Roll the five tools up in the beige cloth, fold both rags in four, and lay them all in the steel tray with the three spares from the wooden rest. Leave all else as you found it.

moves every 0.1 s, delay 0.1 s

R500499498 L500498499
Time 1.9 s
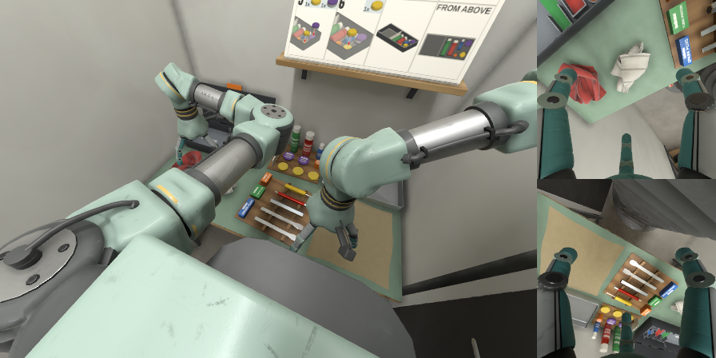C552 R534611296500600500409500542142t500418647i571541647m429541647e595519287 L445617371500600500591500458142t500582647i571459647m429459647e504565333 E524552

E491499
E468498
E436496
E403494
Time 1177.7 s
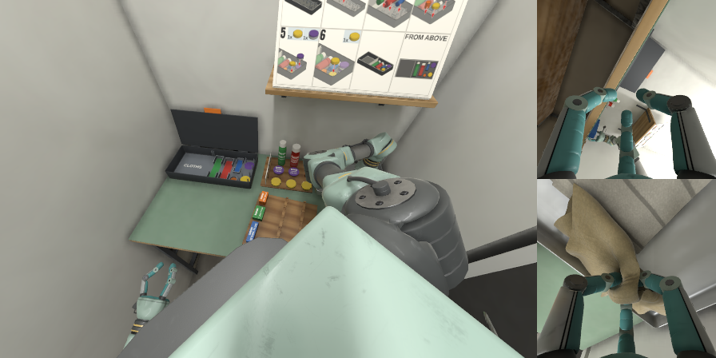C552 R601673373499600497599501514005t500486640i508503639m491504638e540606342 L410682289512500599413451510034t500525647i521488647m478488647e432638184 E458552

R499499498t500498501i500501501m499501502
Rt500487505i514509506m487509507
Rt500484505i519512507m482511508
Rt500484505i519512506m482511507
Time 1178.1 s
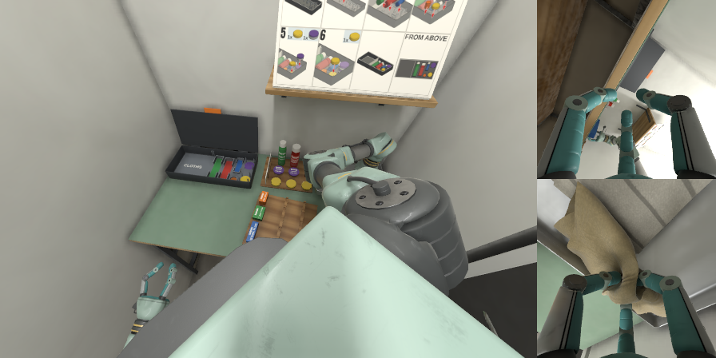C552 R601673373499600497599501514018t500479644i513507642m486508642e540606343 L410682289512500599413451510034t500525647i521488647m478488647e433638184 E458552

Rt500493502i510507503m490506503
Ri503502501m497502501
hold
Rt500498500i502501500m499501500
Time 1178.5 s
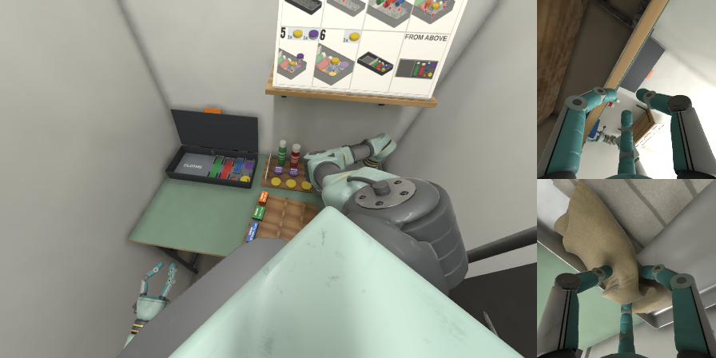C552 R601673373499600497599501514046t500469647i527516647m473516647e539606342 L410682289512500599413451510034t500525647i521488647m478488647e432638184 E458552

Rt500498500
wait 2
Rt500498500i502501500m497501500
R500498498
hold
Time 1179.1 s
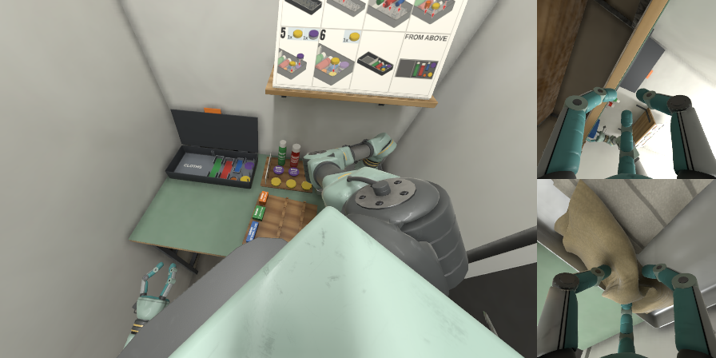C552 R601673373499600497599501514051t500466647i529517647m471517647e539606342 L410682289512500599413451510034t500525647i521488647m478488647e432638184 E458552

hold
Rt500497500i503501500m498502500
hold
Ri502501500
hold
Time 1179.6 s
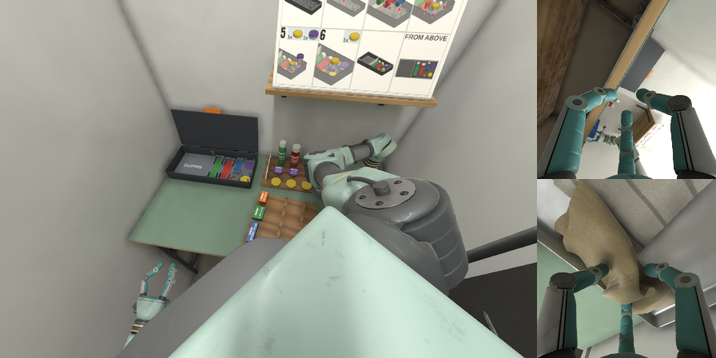C552 R601673373499600497599501514058t500463647i532518647m468519647e539606342 L410682289512500599413451510034t500525647i521488647m478488647e432638184 E458552

Rt500497500i502502500m497501500
R500499498
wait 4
R500498499t500497500i503501500m498502500
R500497500i504502500m497502500
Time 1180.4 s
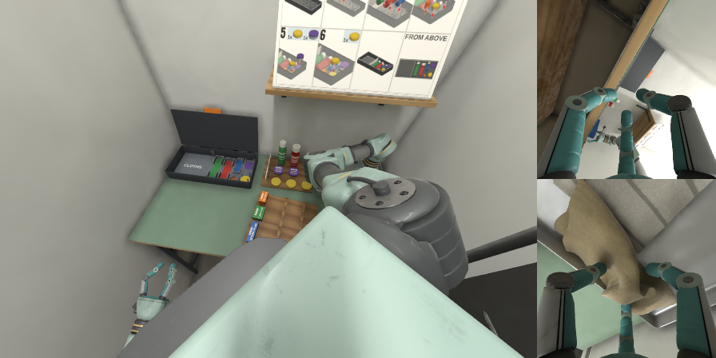C552 R601673373499600497599501514063t500460647i534520647m465520647e539606342 L410682289512500599413451510034t500525647i521488647m478488647e432638184 E458552

Rt500495500i505502500m496503500
R500496500t500497500i503502500
Rt500495500i504503500m495503500
R500496500i503502500
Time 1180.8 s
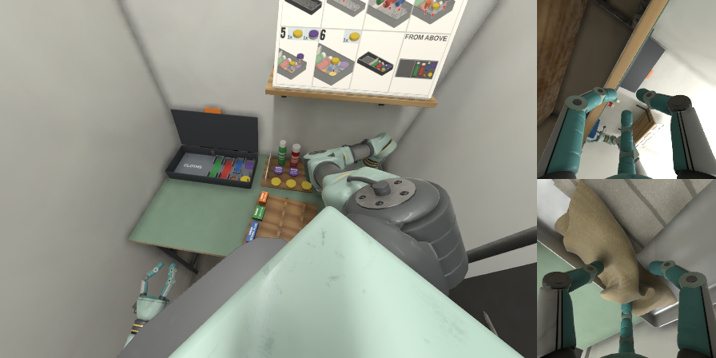C552 R601673373499600497599501514073t500455647i539522647m462522647e539606343 L410682289512500599413451510034t500525647i521488647m478488647e432638184 E458552

R500493500
R500490499
R499487499
R498485499
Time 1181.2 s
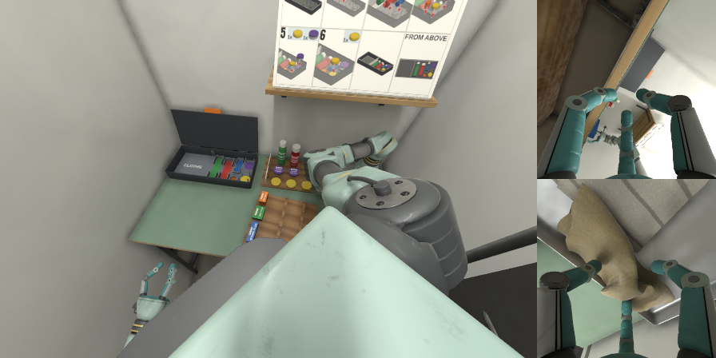C552 R601671373499600497599501514079t500452647i541524647m459524647e539605343 L410682289512500599413451510034t500525647i521488647m478488647e432638184 E458552

R497484499
R497484499
R496484499502498499500
R496483498505496499500
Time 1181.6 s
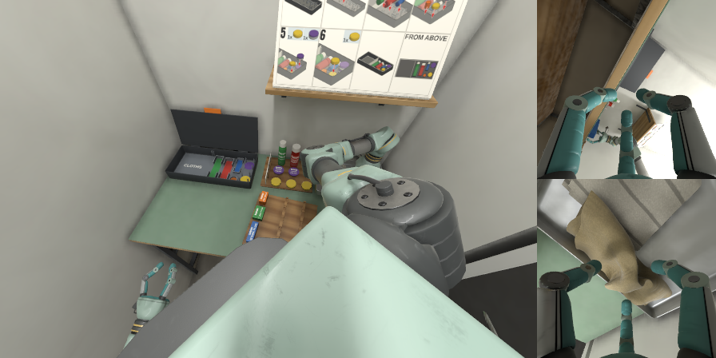C552 R600666374499600497599501514079t500452647i541524647m459524647e538603345 L410682289512500599413451510034t500525647i521488647m478488647e432638184 E458552

R494482498506494498500
R494482498507493498500
R492482498507493498500
R492482498507493498500
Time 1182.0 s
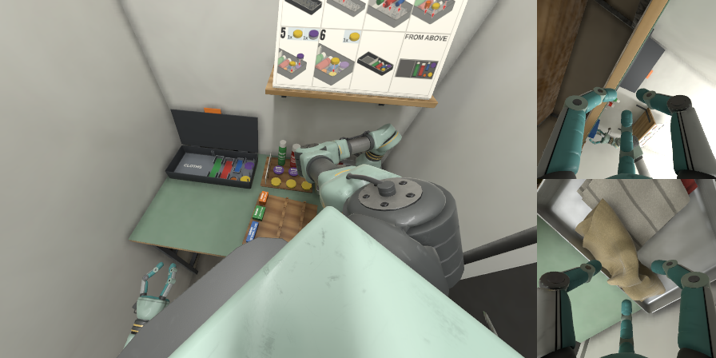C552 R598661374502600504598498520079t500452647i541524647m459524647e533602345 L410682289512500599413451510034t500525647i521488647m478488647e432638184 E458552

R491481498508493498500
R491481498507493498500
R493486498505495499500
R496491498
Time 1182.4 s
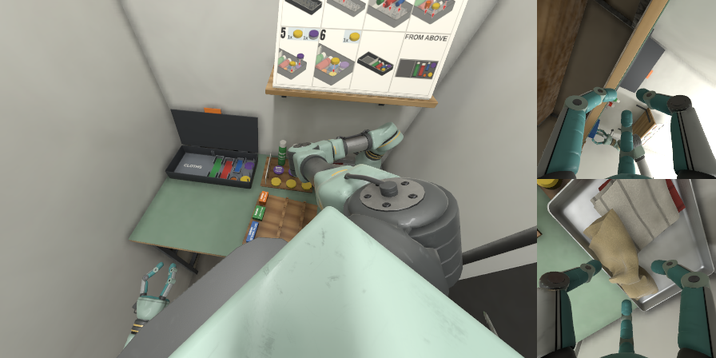C552 R595655374503599512596494528079t500452647i541524647m459524647e528601345 L410682289512500599413451510034t500525647i521488647m478488647e433638184 E458552

hold
hold
hold
R505505500498500500500
R511511501497499501500
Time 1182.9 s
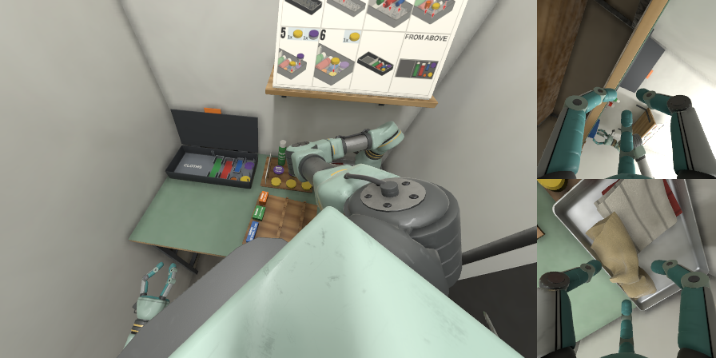C552 R595655374503599513595493529079t500452647i541524647m459524647e527601346 L410682289512500599413451510034t500525647i521488647m478488647e433638184 E458552

R515516501495498501500
R516517501495498501500
R515516501494498501500
R513516501494498501500
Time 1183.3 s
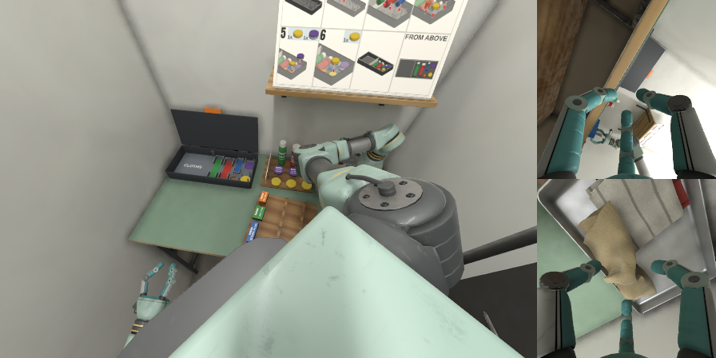C552 R599660374502600508595496531079t500452647i541524647m459524647e532602345 L410682289512500599413451510034t500525647i521488647m478488647e433638184 E458552

R510515501494498501500e520507495
R506514500495498501500
R504514500496498501500
R502514499
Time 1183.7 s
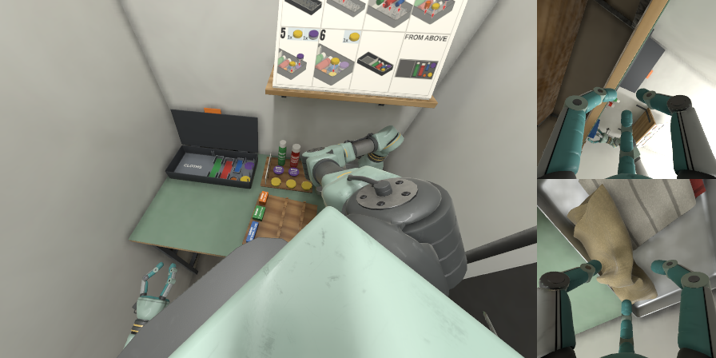C552 R602665375500600501594499534079t500452647i541524647m459524647e538604344 L410682289512500599413451510034t500525647i521488647m478488647e432638184 E458552

R501513499
R501513499
R500512499
R500512498
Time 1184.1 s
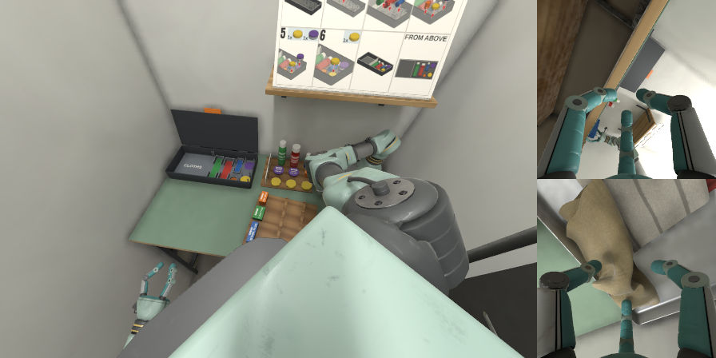C552 R603670375500600499594500534079t500452647i541524647m459524647e541606342 L410682289512500599413451510034t500525647i521488647m478488647e432638184 E458552

R500511498
R500510498
R500507499
hold
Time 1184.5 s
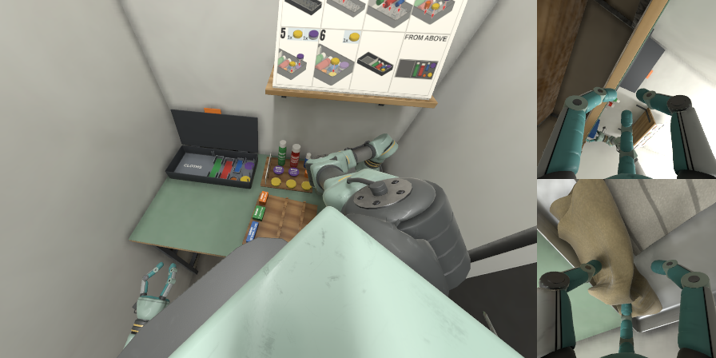C552 R603674375500600499594500534079t500452647i541524647m458524647e542608341 L410682289512500599413451510034t500525647i521488647m478488647e432638184 E458552

hold
hold
hold
hold
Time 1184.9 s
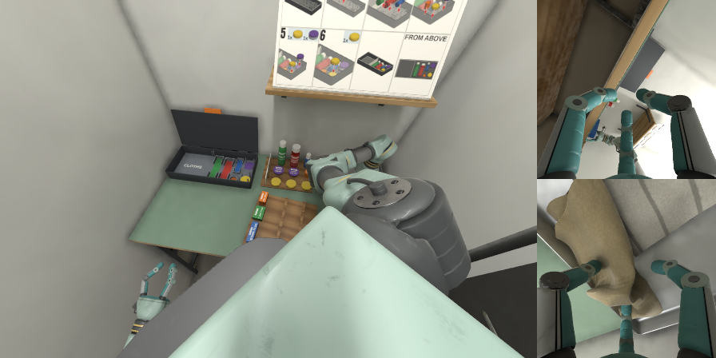C552 R603675372500600500594500533079t500452647i541524647m458524647e542608339 L408681290514500599413451512034t500525647i521488647m478488647e429638184 E458552

hold
R500499499m501500499
R500500499
R500501499
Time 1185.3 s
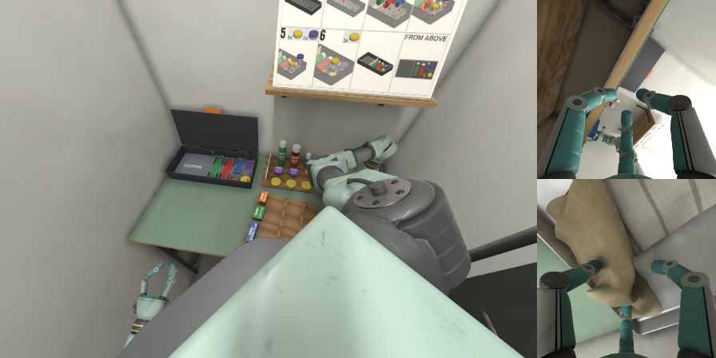C552 R603675375500600499594500534079t500452647i541524647m459524646e543609340 L410682289512500599413451510034t500525647i521488647m478488647e432638184 E458552

R500502499t500497500i503501500m498501500
R499501500
R498501500t500495500i504502500m496503501
R498501501t500495500i503502500m495503501
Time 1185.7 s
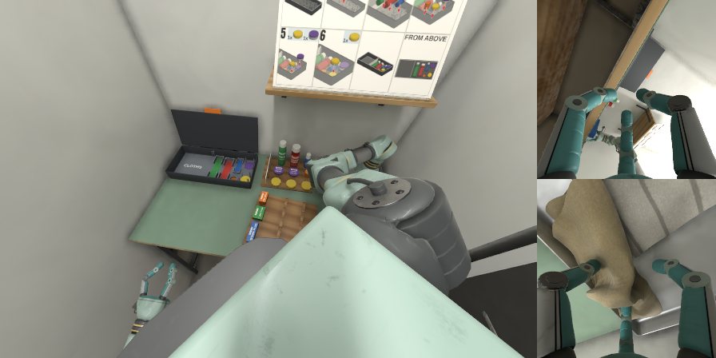C552 R603675373500600499594500533084t500450647i543525647m457524646e542608339 L409681290514500599413451512034t500525647i521488647m478488647e429638184 E458552

R498501501t500494500i503502500m495504501
R498500501t500494500i503502500m494504500
R498500501t500493500i504502500m494505500
R497500502t500493499i504502500m494505499
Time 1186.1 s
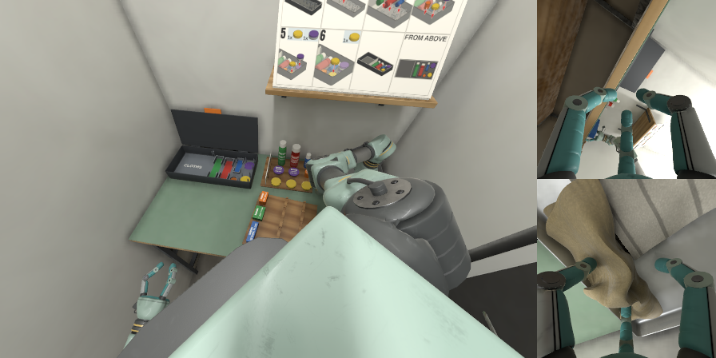C552 R602675373500600499594501533094t500444647i546527647m451528647e542608339 L409681290514500599413451512034t500525647i521488647m478488647e429638184 E458552

Rt500493500i505503500m496503500
R497499501t500494500m499500500
R497499501t500494500i504503500m499500500
R497499501i503502500m499500500
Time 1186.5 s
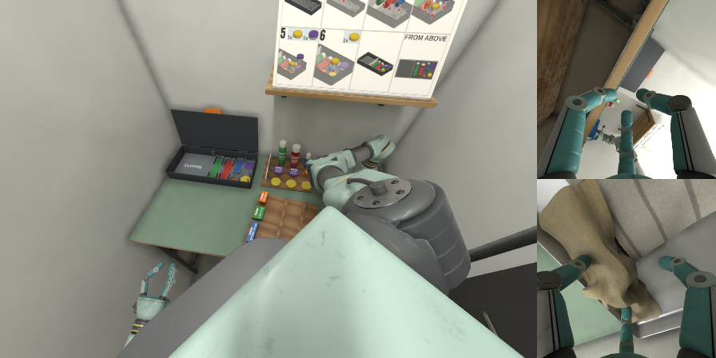C552 R601675374499600499594501533107t500436646i552530647m447531647e542608339 L408681290514500599413451512034t500525647i521488647m478488647e429638184 E458552

R498499502t500495499i504502500m498501500
R498499502t500496499i503502500m497502500
R498499502t500496500i503502500m497502500
R498499501t500496500i503502500m496503500
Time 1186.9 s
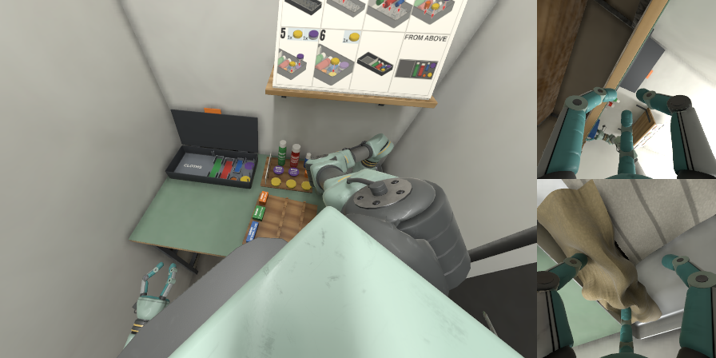C552 R601675375500600499594501533114t500432646i555532647m444532647e542608339 L408681290514500599413451512034t500525647i521488647m478488647e429638184 E458552

R497499501m496503500
Rt500499500
hold
Rt500501501m500501500
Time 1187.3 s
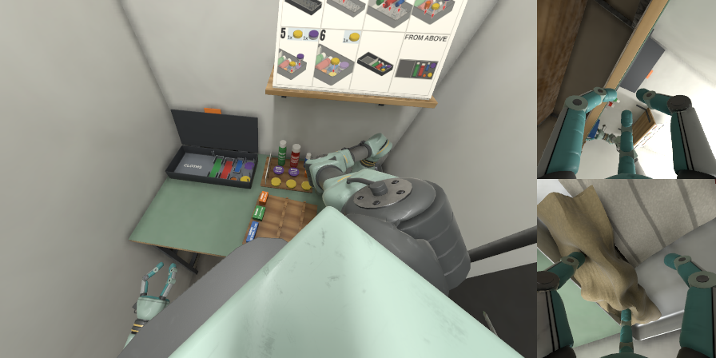C552 R600676378500600499594500534121t500429646i557533647m440534647e542608341 L410682289512500599413451510034t500525647i521488647m478488647e432638184 E458552

Rt500503501
Rt500504501m501500500
Ri499500500
Rt500507501i493496501m508496502
Rt500511501i487492501m514492502
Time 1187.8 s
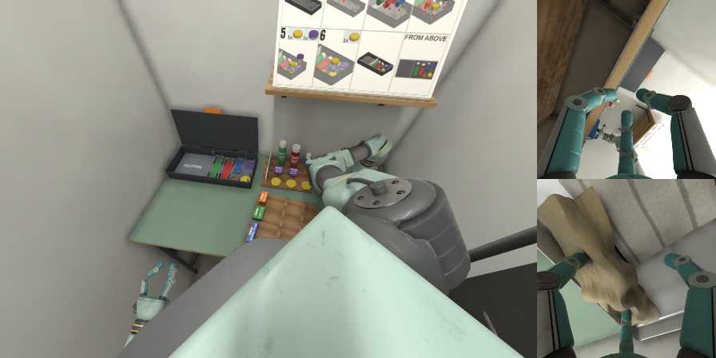C552 R600676378500600499594500534119t500432647i557533647m440534647e542608341 L410682289512500599413451510034t500525647i521488647m478488647e432638184 E458552

Rt500512501i485491501m516491502
Rt500508500i491495500m511494500
Ri497499499m506497499
Rt500504499i501501499m503498499
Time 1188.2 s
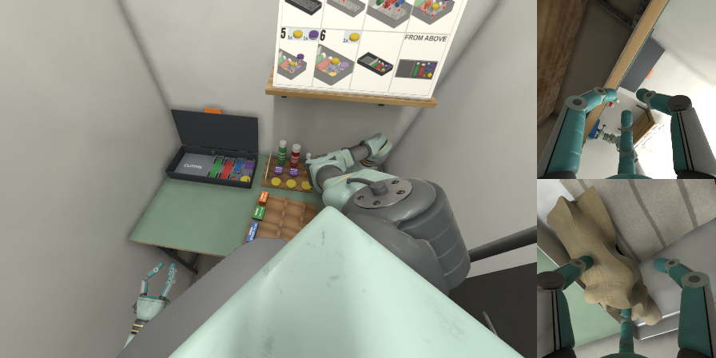C552 R600675375500600499594500533093t500442647i543525648m452528648e541608339 L408681290514500599413451512034t500525647i521488647m478488647e429638184 E458552

Rt500504499i501500499
Rt500504499m502499499
Rt500504500
hold
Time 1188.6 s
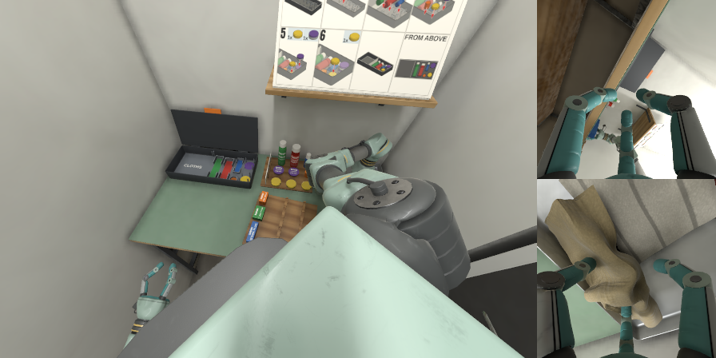C552 R600675375500600499594500533090t500445646i544525647m453527647e541608339 L409681290514500599413451512034t500525647i521488647m478488647e429638184 E458552

Rm502499500
hold
hold
hold
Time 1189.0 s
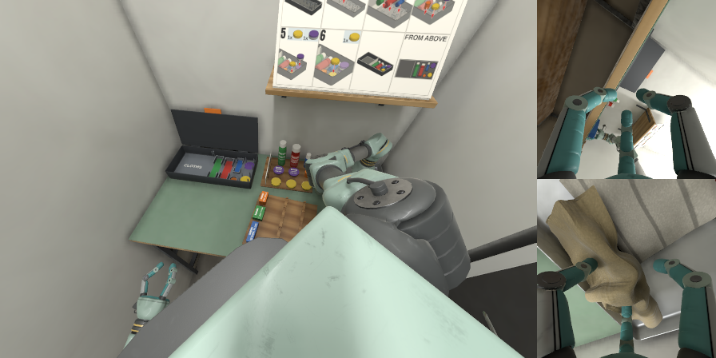C552 R600675375500600499594501533089t500446647i544525647m454527646e541608339 L409681290514500599413451512034t500525647i521488647m478488647e429638184 E458552

Rm501499500
hold
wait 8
R500493499
R500487498t500501500i501501500m500499500
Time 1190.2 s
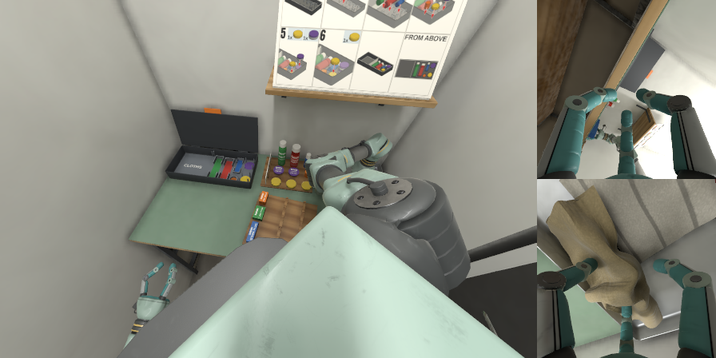C552 R600675376500600499594501533089t500446647i544525647m454527646e541608339 L409681290514500599413451512034t500525647i521488647m478488647e429638184 E458552

R500482498i502501500
R500480497
R500480497
R500479497501500500500
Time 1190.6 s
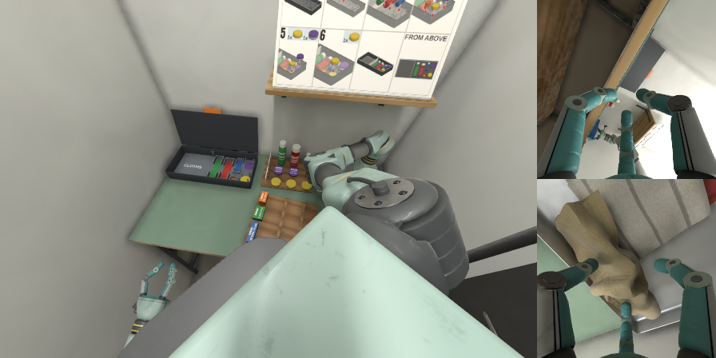C552 R600671377500600500594500534089t500447647i545526647m454526646e539606343 L410682289512500599413451510034t500525647i521488647m478488647e432638184 E458552

R499479497502500499500
R498479496504500499500
R495480495505500499500
R493480494506500499500
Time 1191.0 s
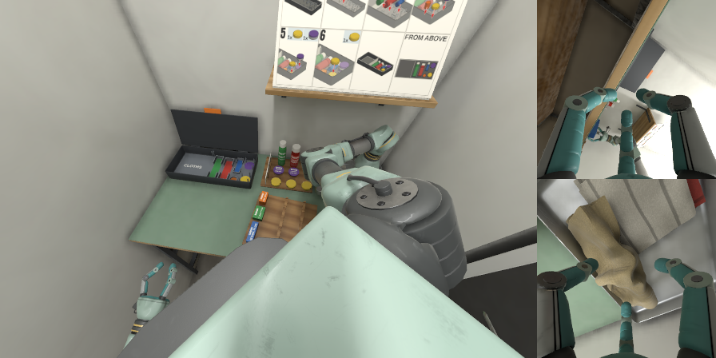C552 R600665377500600502594499534089t500447647i546526647m454526646e537604344 L410682289512500599413451510034t500525647i521488647m478488647e432638184 E458552

R491479493506500499500
R489479492506500498500
R488479491506500498500
R488481491506500499500e480498499
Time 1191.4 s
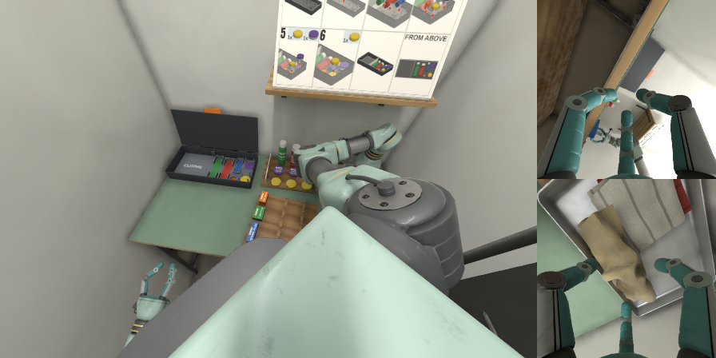C552 R597659376502600508594495534089t500447647i546526647m454526646e531602345 L410682289512500599413451510034t500525647i521488647m478488647e432638184 E458552

R491486493
hold
hold
hold
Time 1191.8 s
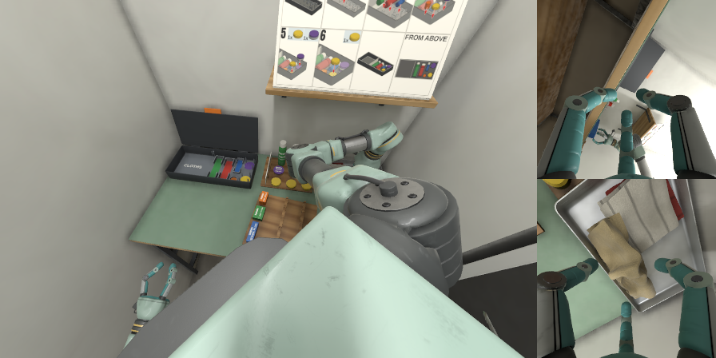C552 R594654371503599514594493532089t500447647i546526647m454526646e526601344 L409681290514500599413451512034t500525647i521488647m478488647e430638184 E458552

hold
hold
R502498499501500499500
R504497500502500498500e502506497
R508497502503500498500e505510494
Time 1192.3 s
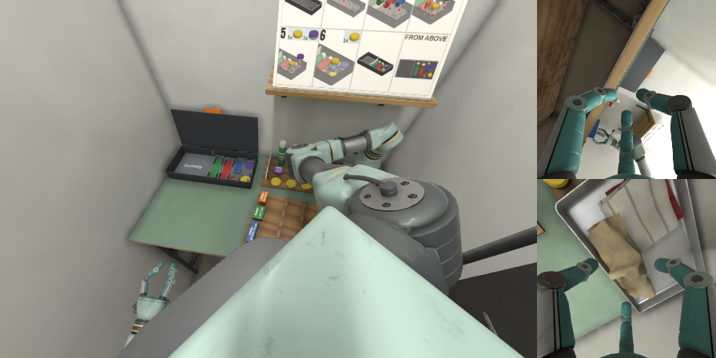C552 R594654374503599514594492534089t500447647i546526647m454526646e526602345 L410682289512500599413451510034t500525647i521488647m478488647e433638184 E458552

R511496504505499497500e508515491
R514495506506498496500e511518488
R515494507508497496500e514521485
R516492509509496495500e517524482
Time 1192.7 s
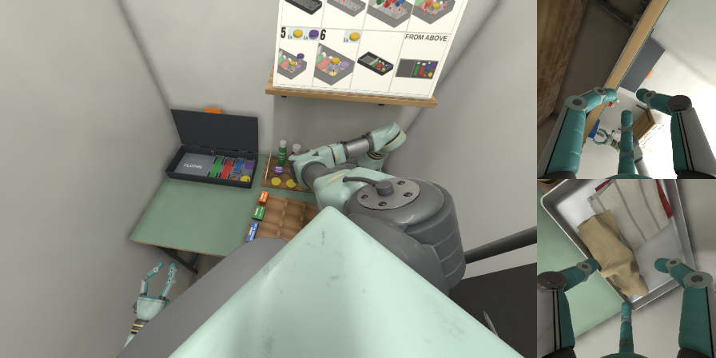C552 R598653376507598519593487535089t500447647i546526647m454526646e529606342 L410682289512500599413451510034t500525647i521488647m478488647e433638184 E458552

R516491510510495495500e521526479
R514491510510493495500e524528475
R512491510509491496500e528529472
R508492509509489496500e531529469
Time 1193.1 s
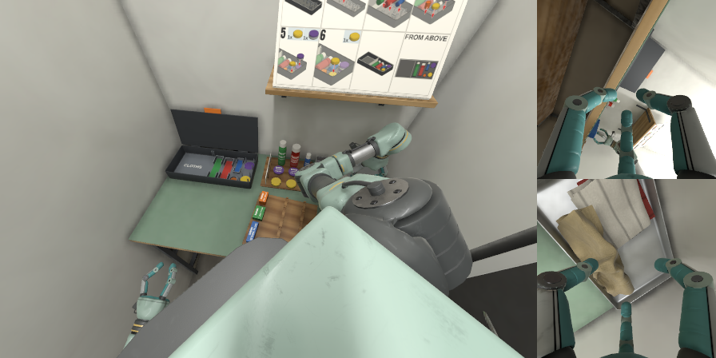C552 R603651380511595530590478538089t500447647i546526647m454526646e535614336 L410682289512500599413451510034t500525647i521488647m478488647e433638184 E458552

R503493507508486497500e534528466
R498495505507484498500e536526464
R493496502505481499500e539523462
R488500497502480500500e541520460
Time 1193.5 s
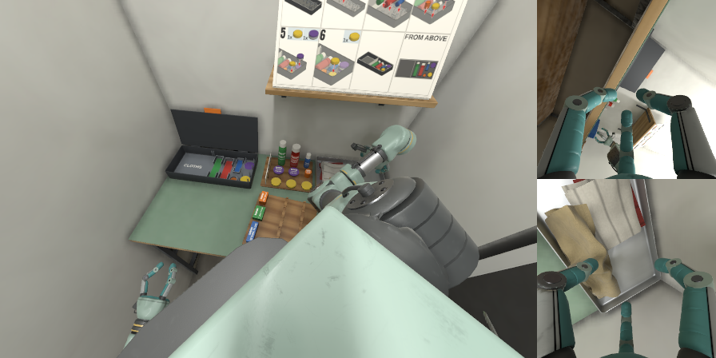C552 R604649383509592539582471549089t500447647i546526647m454526646e545623325 L410682289512500599413451510034t500525647i521488647m478488647e432638184 E458552

R484503492500478501500e542517459
R481507486498478502500e542513459
R479510481495477504500e542509459
R478512475493478505500e541505460
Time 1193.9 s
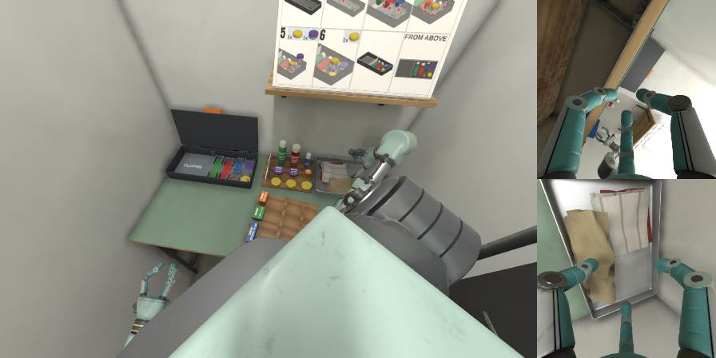C552 R599650378499592539569472567089t500447647i546526647m454526646e557629310 L408681290514500599413451512034t500525647i521488647m478488647e429638184 E458552

R478514470491479505500e540502462
R479515466490481506500e537500464
R480515463489482506500e534497466
R482514462489484506500e531495469
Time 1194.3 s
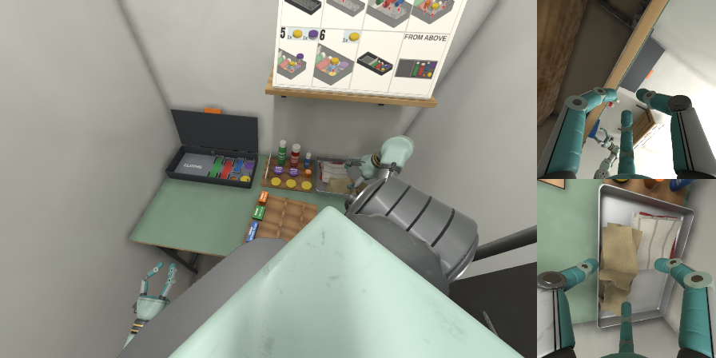C552 R590656368485595526551485585089t500447647i546526647m454526646e573630294 L408681290514500599413451512034t500525647i521488647m478488647e429638184 E458552

R484513463489486506500e528493473
R487511465489488505500e524493477
R490508469490490505500e521493481
R493506474492492504500e517494485
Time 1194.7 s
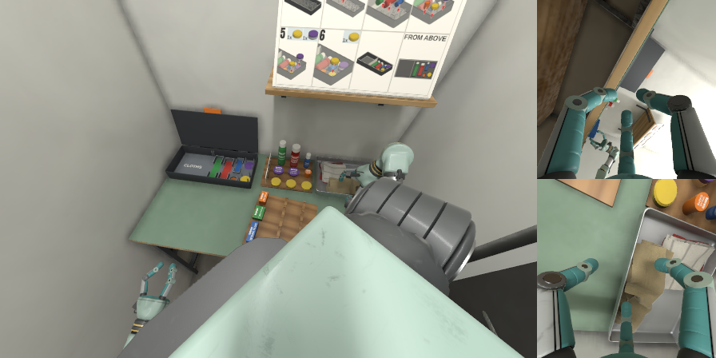C552 R586660357477596513540497592089t500447647i546526647m454526646e579629287 L408681290514500599413451512034t500525647i521488647m478488647e429638185 E458552

R495504480494494503500e512495489
R497502486e508497493
R498500492498498501500e504498497
hold
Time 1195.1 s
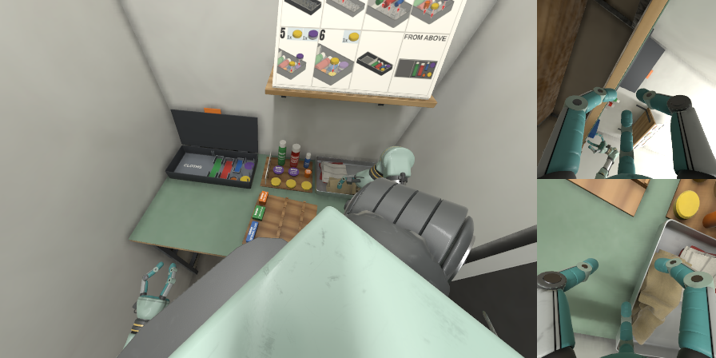C552 R584662351474596506534504594089t500447647i546526647m454526646e584627283 L408681290514500599413451512034t500525647i521488647m478488647e429638185 E458552

hold
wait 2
R499498499
R495499501
R489499503500499501500
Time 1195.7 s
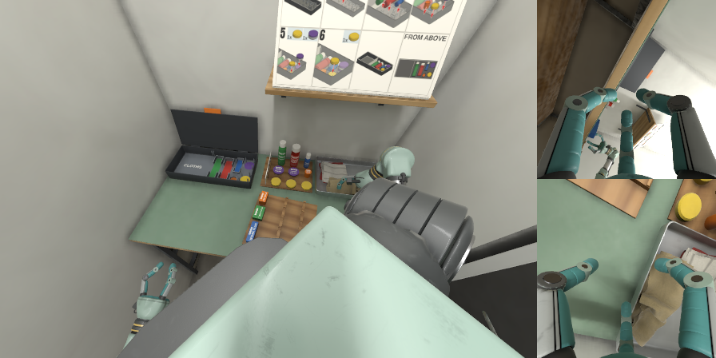C552 R583662351473596505533505594089t500447647i546526647m454526646e584627283 L408681290514500599413451512034t500525647i521488647m478488647e429638185 E458552

R482499506500498501500
R475499508499497502500
R468499510499496502500e491503513
R461499512499495502500e488503515
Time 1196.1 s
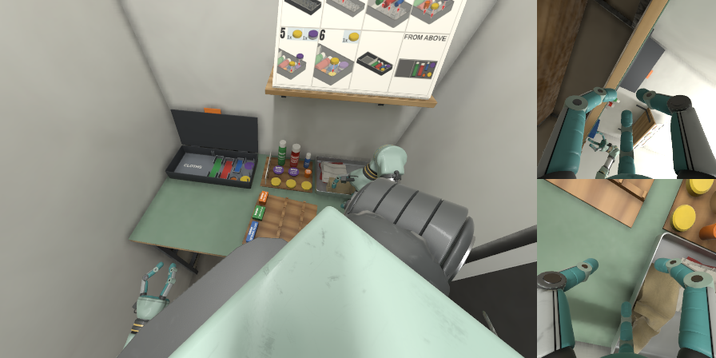C552 R577662353472596503531506595089t500447647i546526647m454526646e583627284 L408681290514500599413451512034t500525647i521488647m478488647e429638185 E458552

R454498512499495502500e486504517
R448497513499494503500
R442496512499493503500
R437495511499493503500
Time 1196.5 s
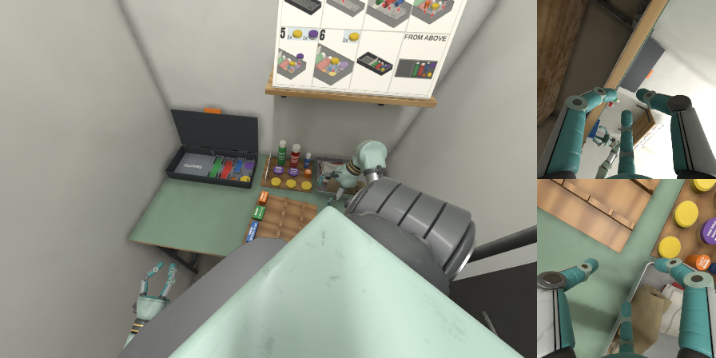C552 R562662358469595500525508597089t500447647i546526647m454526646e580628290 L408681290514500599413451512034t500525647i521488647m478488647e429638185 E458552

R433493509499492502500e480502524
R430492506499491502500
R426490503499491502500
R425489500499490502500
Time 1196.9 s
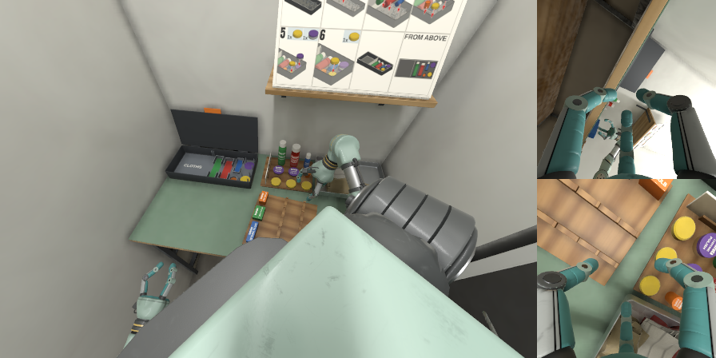C552 R537660361467594495514510598089t500447647i546526647m454526646e573628300 L408681290514500599413451512034t500525647i521488647m478488647e429638184 E458552

R425487495499490501500
R426487491499490500500
R428486486500490500500
R431486481500490499500
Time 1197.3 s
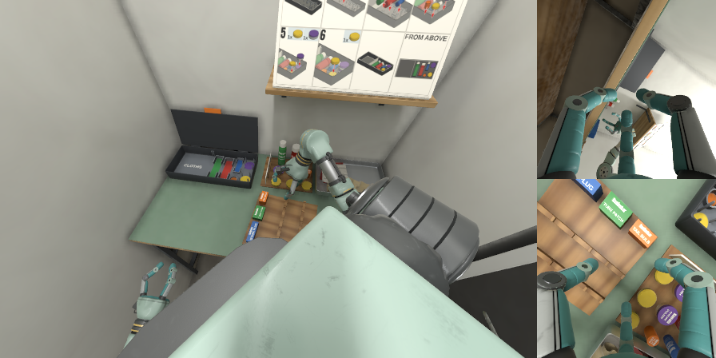C552 R516657360468594491504511599089t500447647i546526647m454526646e568627307 L408681290514500599413451512034t500525647i521488647m478488647e429638184 E458552

R435487477500490498500
R440488473500490497500
R445490471500490496500e476488528
R452491468500490495500e478486528
